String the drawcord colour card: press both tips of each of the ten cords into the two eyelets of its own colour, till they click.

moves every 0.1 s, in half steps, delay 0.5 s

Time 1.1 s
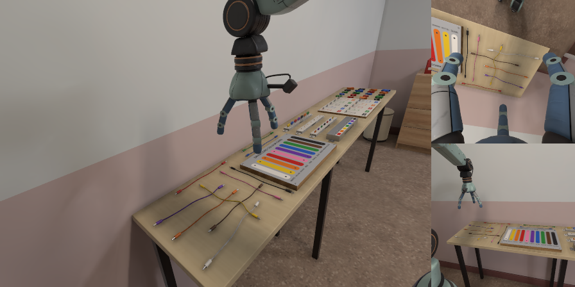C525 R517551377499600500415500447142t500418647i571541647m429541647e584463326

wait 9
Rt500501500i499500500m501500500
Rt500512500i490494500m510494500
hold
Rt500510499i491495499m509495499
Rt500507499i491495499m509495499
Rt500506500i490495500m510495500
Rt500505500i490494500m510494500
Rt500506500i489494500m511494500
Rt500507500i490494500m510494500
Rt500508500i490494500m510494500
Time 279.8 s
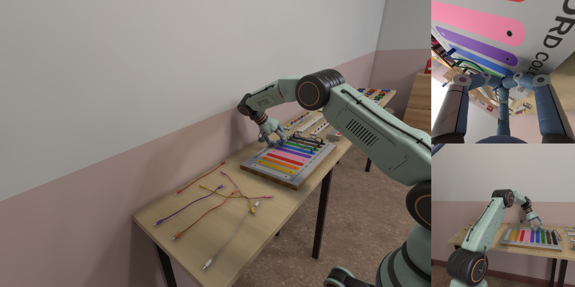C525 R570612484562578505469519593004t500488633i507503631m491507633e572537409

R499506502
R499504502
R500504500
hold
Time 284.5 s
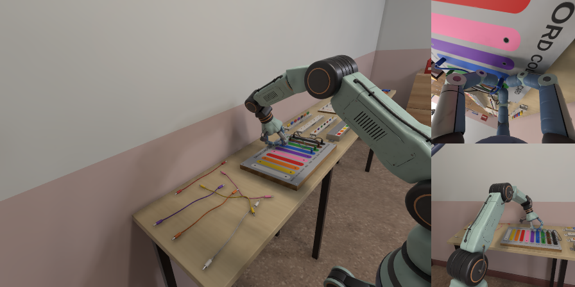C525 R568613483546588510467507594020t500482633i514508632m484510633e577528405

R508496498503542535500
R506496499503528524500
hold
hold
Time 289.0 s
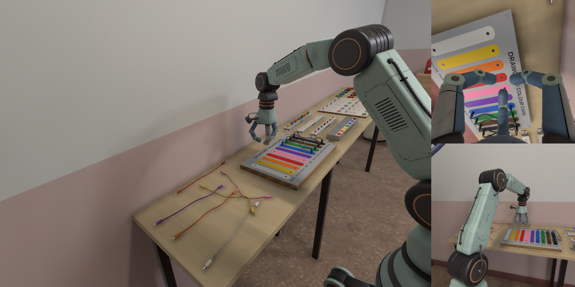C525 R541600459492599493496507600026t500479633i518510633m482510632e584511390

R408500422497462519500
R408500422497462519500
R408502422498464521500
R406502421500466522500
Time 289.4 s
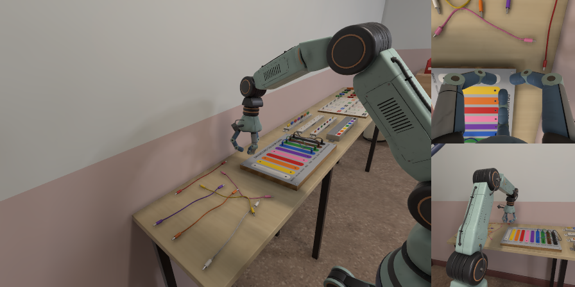C525 R520600441484598487468508594025t500479633i518510633m482510632e579510384

R404500420500466522500
R408500422501468520500
R406500421501468520500
R408502422501472520500
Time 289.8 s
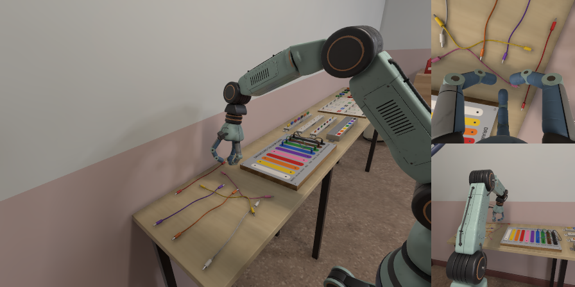C525 R496600422475595478439502579025t500479633i518510633m482510632e572512381

R407502424501474520500
R415508429503478517500
R427516440503482514500
R448530456501486513500
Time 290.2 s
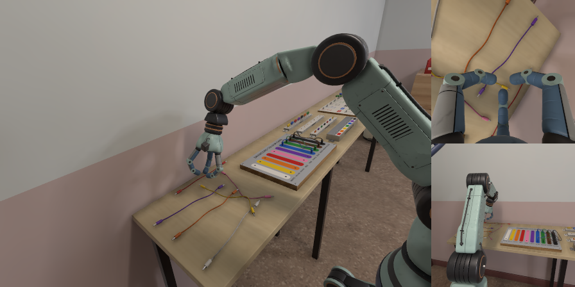C525 R478600406469591473423492564025t500479633i518510633m482510632e566514378

R465542472501490510500
R483540486501494506500
R493530496501496503500
R500516500
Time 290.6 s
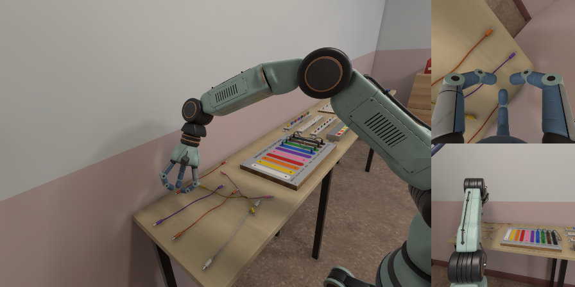C525 R458601390463587468414481547025t500479633i518510633m482510632e557521375

R502506501
hold
hold
R490512493t500501500
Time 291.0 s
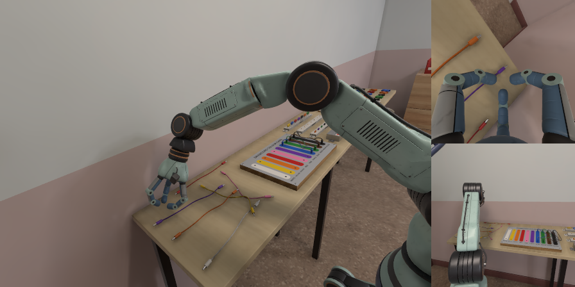C525 R449609382460585466411474539025t500479633i518510633m482510632e550527374

R479524488501500503500t500506497i493496496m506496496
R474536485t500503500i497498500m503498500
R478540486t500507497i491495495m508495495
R485532490500502500500t500498501i501501501m499501501
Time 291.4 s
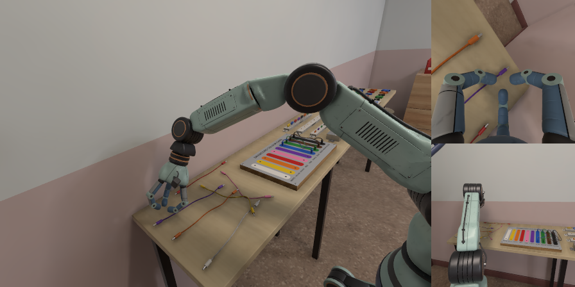C525 R449610382460585465411474538025t500479633i518510633m482510632e550527374

R495522497t500498501i502501502m498501502
R500512500t500497502
hold
hold
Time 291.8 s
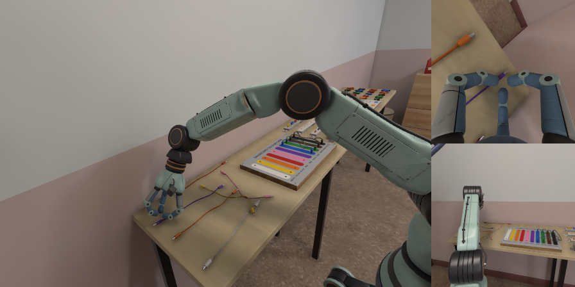C525 R445616380460585466412473538017t500483631i514508631m486508631e547530374

Rt500505501i496498500m503498501
hold
Rt500505500i496497500m504498500
R498504499t500505500i496497500m504497500
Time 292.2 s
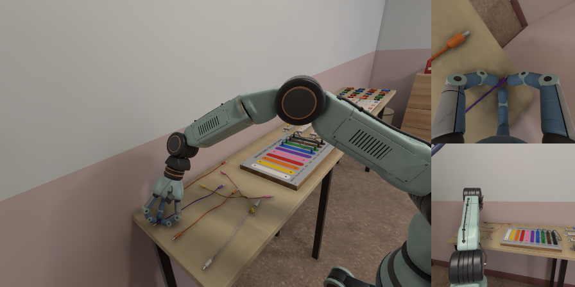C525 R444620379459585466412473539018t500483632i515509633m485508632e545533374

Rt500505500i496497500m504497500
Rt500499500i495498500m499500500
Rt500501499i499500500m501498499
Rt500503497i498499498m504497496
Rt500505497i497498497m506496496
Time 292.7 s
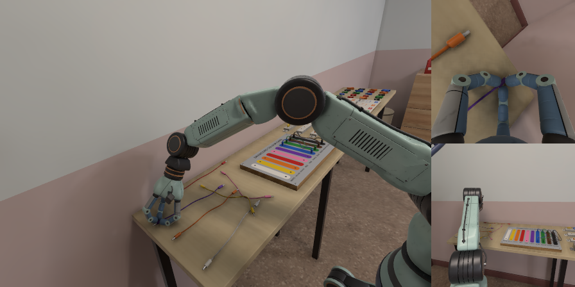C525 R444620379459585466412473539008t500488633i510506633m489507633e545533374

Ri496498497
R500502500t500505497m506495496
Ri499500501
hold
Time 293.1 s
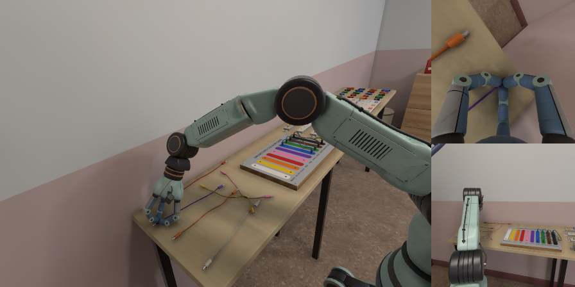C525 R444620379459585466412473539006t500489633i508504632m489507633e545533374

hold
hold
R500494500t500507495i498499500m507492493
R501484498t500508494i497498499m508492492
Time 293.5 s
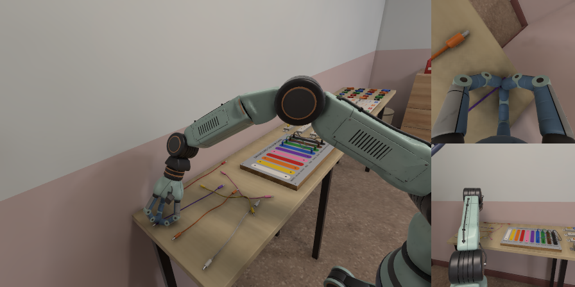C525 R444621379459585466412473539003t500489633i505503629m490507633e545533374

R501474498t500507495i498499500m507492493
R502470501t500506495i500500501m506493494
R499464502
R502460501500502500500
R513462509498510496500
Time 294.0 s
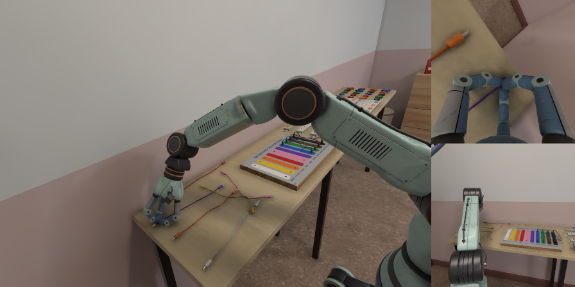C525 R444620379459585466412473539003t500489633i505503630m490507633e545533374

R527464520496520492500
R543458533493528488500
R553446542492532487500i501500502m506492493
R565434550490534486500
